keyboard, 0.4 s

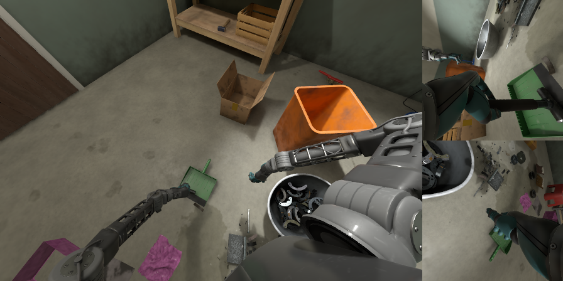R 263 810 227, -18 80 58, -38 49 -79, 0, tips 65 96 80, 23 80 104, 5 84 111, -13 79 106. L -159 915 145, 8 78 62, -99 0 12, 12, tips 16 -26 124, 16 -61 127, 7 -45 63, -11 -43 55. Base. Head -38 63. Camera 1153, 0 89 45, 100 0 0

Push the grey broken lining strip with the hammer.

L> d6 f1 w12 x12
